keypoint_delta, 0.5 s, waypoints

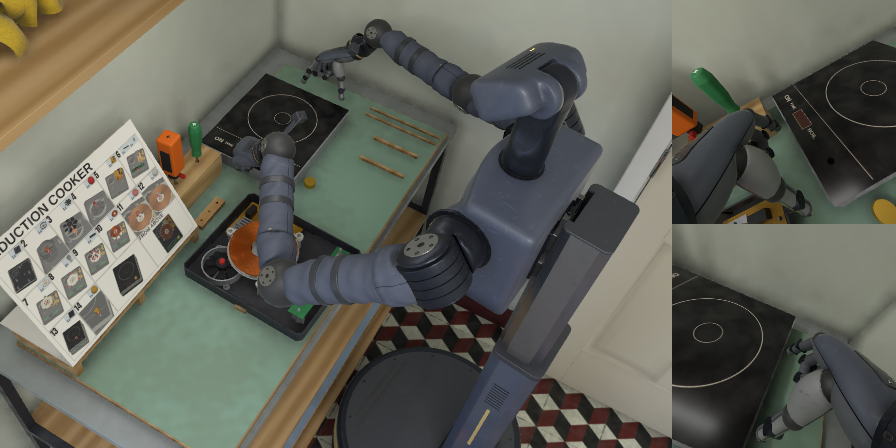R 76 1359 1522, -17 94 -30, -88 0 48, 72, tips 15 -12 123, 15 105 124, 6 43 74, -10 40 66, -22 39 60. L -76 1327 1199, 16 96 24, 83 0 -56, 71, tips 16 12 123, 15 -105 124, 6 -44 74, -10 -40 66, -21 -39 59. Base. Camera 2253, 7 79 61, 100 -8 0

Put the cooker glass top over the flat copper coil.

R500500500496499502504500498t500500500i500501500m500500500r500500500l501499499 L483534513510496519494496510t500500500i500499500m500500500r500500499l501500500 B500500500
